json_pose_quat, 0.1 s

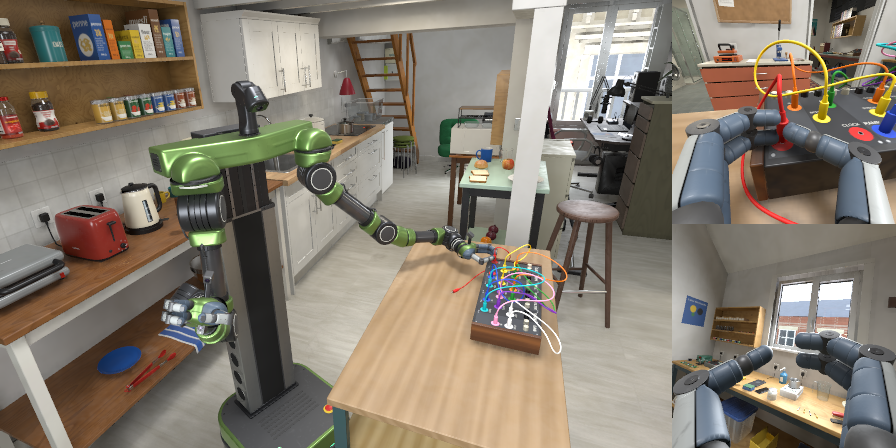R 509 -473 445, 69 -52 50, -68 -70 22, 22, tips 0 -20 130, 12 19 130, -12 19 131. L 535 747 86, 97 22 -6, 22 -97 -10, 2, tips 0 8 125, 12 -11 130, -12 -11 130. Base. Camera 1151 -691 877, -68 62 -39, 69 72 -5
{"right": {"position": [0.509, -0.473, 0.445], "rotation": [0.376, 0.491, -0.097, 0.780], "gripper": 0.022, "thumb": [0.000, -0.020, 0.130], "index": [0.012, 0.019, 0.130], "middle": [-0.012, 0.019, 0.131]}, "left": {"position": [0.535, 0.747, 0.086], "rotation": [0.111, -0.726, -0.046, -0.677], "gripper": 0.002, "thumb": [0.000, 0.008, 0.125], "index": [0.012, -0.011, 0.130], "middle": [-0.012, -0.011, 0.130]}, "base": [0.000, 0.000, 0.000]}

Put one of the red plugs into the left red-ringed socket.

{"right": {"position": [0.510, -0.472, 0.445], "rotation": [0.377, 0.491, -0.096, 0.779], "thumb": [0.000, -0.020, 0.129]}, "left": {"position": [0.534, 0.745, 0.072], "rotation": [0.109, -0.729, -0.048, -0.674], "gripper": 0.000, "thumb": [0.000, -0.010, 0.112], "index": [0.012, 0.005, 0.119], "middle": [-0.012, 0.007, 0.118]}}
